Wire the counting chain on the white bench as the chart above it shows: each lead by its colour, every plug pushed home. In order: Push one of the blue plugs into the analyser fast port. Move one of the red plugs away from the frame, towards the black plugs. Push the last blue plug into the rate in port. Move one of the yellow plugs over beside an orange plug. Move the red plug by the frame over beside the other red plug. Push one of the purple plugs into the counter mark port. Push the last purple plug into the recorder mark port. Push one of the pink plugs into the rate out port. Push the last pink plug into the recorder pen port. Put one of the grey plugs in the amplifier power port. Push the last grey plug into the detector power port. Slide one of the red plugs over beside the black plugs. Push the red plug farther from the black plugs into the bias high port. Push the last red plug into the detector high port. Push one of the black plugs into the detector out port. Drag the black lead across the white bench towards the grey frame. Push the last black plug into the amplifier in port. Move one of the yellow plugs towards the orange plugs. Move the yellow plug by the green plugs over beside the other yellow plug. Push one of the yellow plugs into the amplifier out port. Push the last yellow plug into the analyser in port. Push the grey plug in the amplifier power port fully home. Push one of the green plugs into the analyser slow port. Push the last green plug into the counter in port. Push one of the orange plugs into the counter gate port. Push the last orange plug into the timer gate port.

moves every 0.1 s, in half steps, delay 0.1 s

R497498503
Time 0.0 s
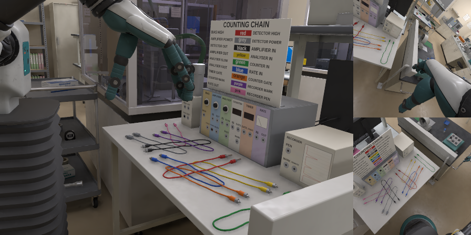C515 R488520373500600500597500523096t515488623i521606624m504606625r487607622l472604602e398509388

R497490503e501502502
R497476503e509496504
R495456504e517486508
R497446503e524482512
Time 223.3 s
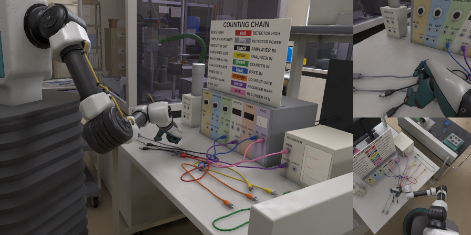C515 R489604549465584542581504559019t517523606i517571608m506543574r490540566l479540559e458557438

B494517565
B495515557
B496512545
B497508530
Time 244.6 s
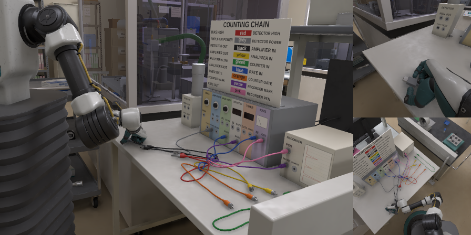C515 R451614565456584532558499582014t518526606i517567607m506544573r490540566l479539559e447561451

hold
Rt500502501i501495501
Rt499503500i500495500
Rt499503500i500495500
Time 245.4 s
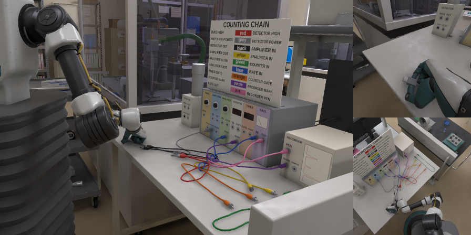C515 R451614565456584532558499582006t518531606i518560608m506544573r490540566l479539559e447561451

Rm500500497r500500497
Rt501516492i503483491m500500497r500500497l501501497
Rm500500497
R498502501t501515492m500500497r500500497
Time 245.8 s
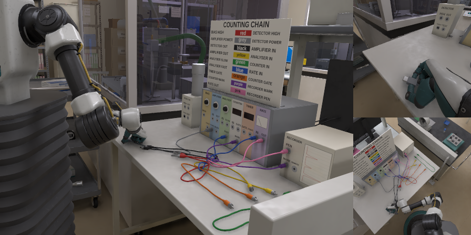C515 R451614565456584532558499582005t518532606i519560608m507544569r490540562l479539556e447561451

Ri502483490m500500497r500500497l500500498
hold
Rm500500497r500501497l500501498
hold
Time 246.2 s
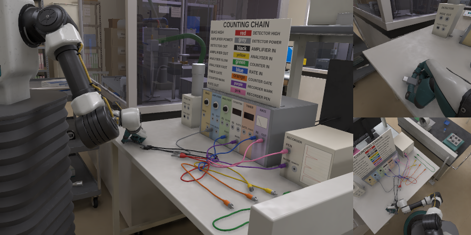C515 R451614566456584532558499582005t518532607i518560608m507544566r490540559l479540553e447561451

hold
Rm500501499r500501499l500501499
hold
hold
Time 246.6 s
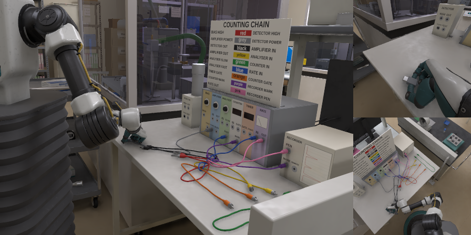C515 R451614566456584532558499582005t518532607i518560608m507544563r490541557l479541552e447561451

R499498498r499501499
R501492498t500514492i503484490
R506476498t500513493i503485491r499501499
R508458500499502498500t500509495i502488493r500501499
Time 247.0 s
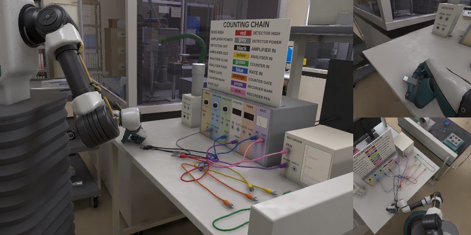C515 R451614565456584532558500582005t518532607i518560609m507545563r490542556l478542551e448560451

R511444501498508499500t500504497i499492496m500501499
R516436504493514498500
R527440507491524496500
R538448510490534493500t500505497
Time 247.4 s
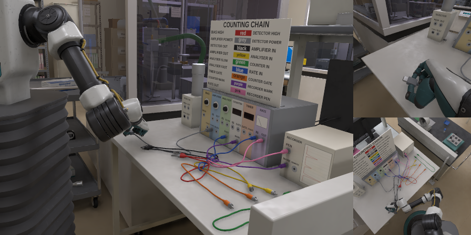C515 R454604565458585532562501579006t518532607i518560609m506546562r490543556l478542551e457553450

R552470506488544493500t500506497i502491495m500499501
R562490499488550495500t500508496i502489494
R562510492489550499500t500509495i502488493
R552520487490542501500t500510495
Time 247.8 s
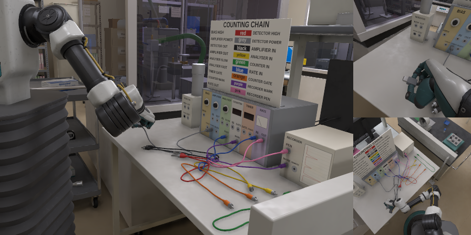C515 R465598566471589535581504558005t518532607i518560609m507545563r490543555l478542551e461552453

R538522487492532502500t500509495
R524514491494520502500t500505497i502492495m500501499
R512508497498510501500t500504498i502492496
hold
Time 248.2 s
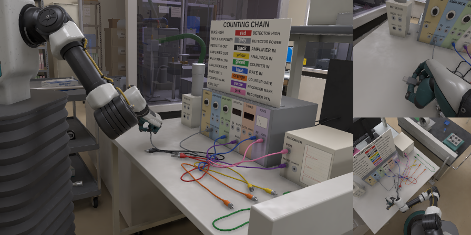C515 R474602563478590537593508537005t518532607i518560609m507545563r490543555l478542551e459554455

hold
hold
hold
hold
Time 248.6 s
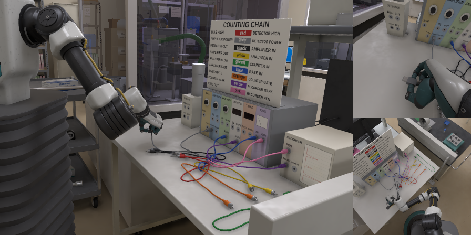C515 R475602563478590537593508536006t518532607i519560609m506546562r490543555l478542551e459555455

R499500504
hold
hold
hold
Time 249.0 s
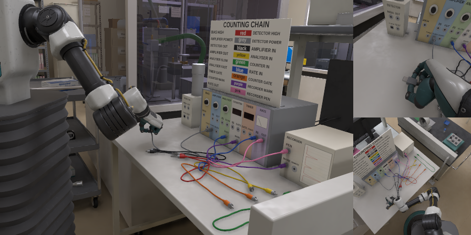C515 R475603563478590537593508536006t518532607i519560609m506546562r490543555l478542551e458555455

hold
B506504503
B515510508
B526518513
B534524518
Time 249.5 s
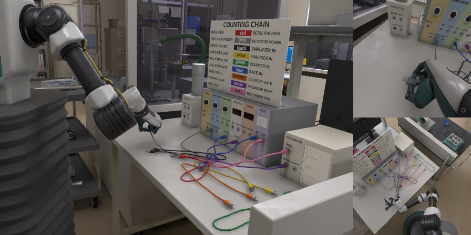C515 R472602568478590537593508537006t518532607i519560609m506546562r490543555l478542551e457555460

B541529521
B545531523
B547532523
B545531523
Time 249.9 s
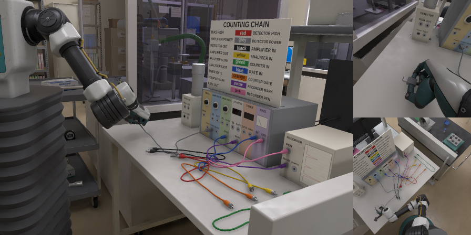C515 R456603596476590535590508543006t518532607i519560609m506546562r490543555l478542551e449556483

B541529521
B534524518
B525517513
R500496494500500500500 B516510508
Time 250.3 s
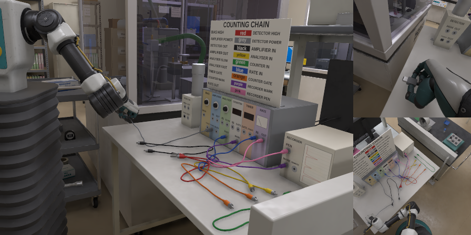C515 R441603619474591533587508548006t518532607i519560609m506546562r490543555l478542551e441555507

R502496493
hold
hold
hold
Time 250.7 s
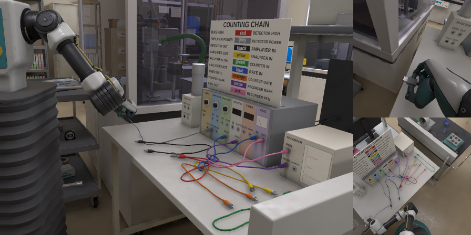C515 R440603622473590533587508549006t518532607i519560609m506546562r490543555l478542551e439554513

hold
hold
hold
hold
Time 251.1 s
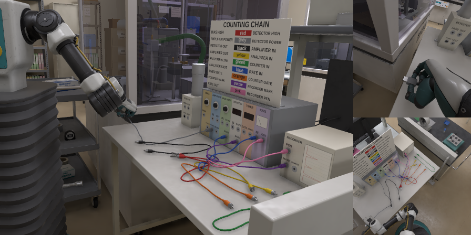C515 R439602622473591533587508549006t518532607i519560609m506546562r490543555l478542551e439555513

hold
hold
hold
hold
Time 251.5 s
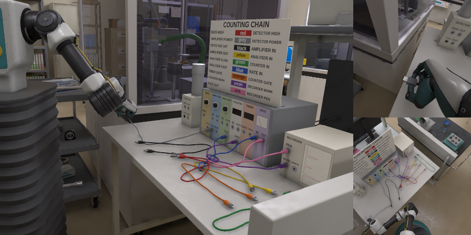C515 R439602622473590533587508549006t518532607i519560609m506546562r490543555l478542551e439555513

hold
hold
hold
hold
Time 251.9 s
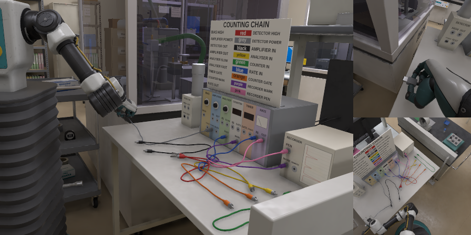C515 R439602622473590533587508549006t518532607i519560609m506546562r490543555l478542551e439555513

hold
hold
hold
R508490506499504498500
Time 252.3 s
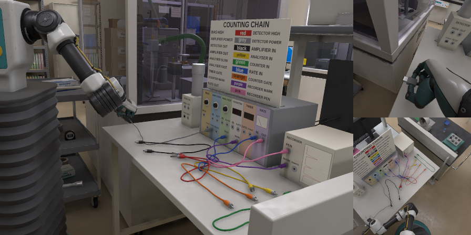C515 R439602622473590533587508549006t518532607i519560609m506546562r490543555l478542551e439555513

R522482510501512496500
R540468517500520492500
R556456521501530489500
R572440525504538486500
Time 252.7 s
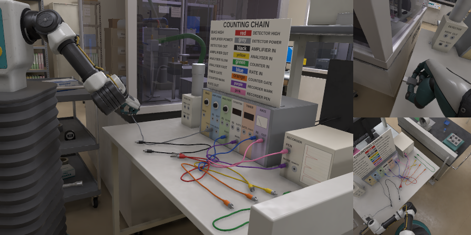C515 R446598624480591536592505540006t518532607i519560609m506546562r490543555l478542551e441554515

R583432526506546484500t500505497i501491495m500499501
R588436524508552485500t500507496i501490494
R589448518509556487500t501508496i502489494
R588468510510558491500t501509495i503488493
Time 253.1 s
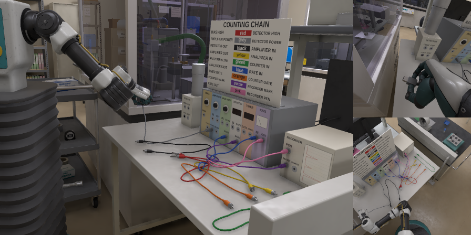C515 R464586629501590543600494508005t518532607i518560609m507545563r490543555l478542551e446552525

R583490505511558495500t501511494i503487492
R577516500510558497500i502486491
R572536496508560500500
R567548493509560502500
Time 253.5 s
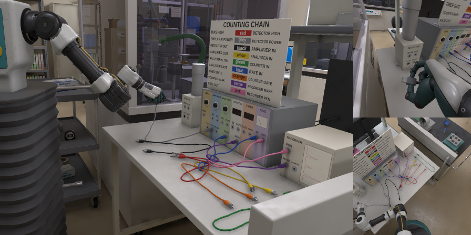C515 R482586630522587544594492468005t518532607i526559609m507545563r490543555l478542551e443556535

R563550494509560502500
R561548495509560502500t504512493i493487491
R557546496506558500500
R548540494506552500500
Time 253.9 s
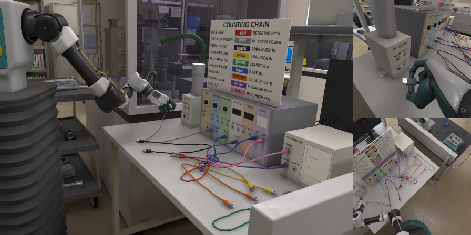C515 R496596628538585537573497432005t517532607i522560609m507545563r490543555l478542551e435562549

R540534495504544501500t503511494i502487492
R527524494504532501500
R515514496502522499500
R507504496t500509495i502488494
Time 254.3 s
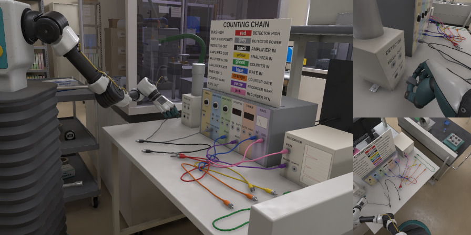C515 R504603627546584528552500414005t520532607i518560608m507545563r490543555l478542551e432560563

Rt499505497i501492496m500501499
Rt499504498i501493497
hold
hold
